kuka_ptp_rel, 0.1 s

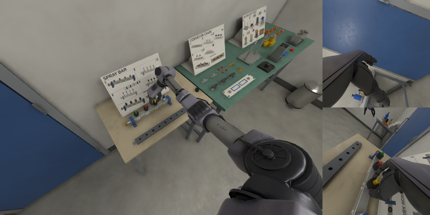R joints 39 31 54 60 -91 -82, 558 -453 937, 1 -1 -100, 40 92 0, 17, tips 16 24 124, 22 69 126, 5 43 66, -12 42 59, -28 39 53. L joints -10 24 110 154 41 -161, 503 376 929, 42 55 -72, -89 9 -45, 96, tips 15 12 123, 26 -105 124, 5 -106 125, -16 -106 122, -40 -102 103. Torso joints 554. Base. Head -53 56. Camera 203 -57 1655, 34 -44 -83, -80 -60 0

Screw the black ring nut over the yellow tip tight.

R: PTP_REL {A1 4.42, A2 -1.03, A3 -7.28, A4 -2.90, A5 -1.25, A6 -6.96}
R: GRIP(18.3)
R: SET_middle({middle_x 0.0, middle_y -0.1, middle_z 1.2})
R: SET_ring({ring_x 0.0, ring_y -0.2, ring_z 1.6})
R: SET_little({little_x 0.1, little_y -0.2, little_z 1.1})
L: PTP_REL {A1 0.08, A2 -0.08, A3 -0.06, A4 -0.01, A5 -0.03, A6 -0.06}
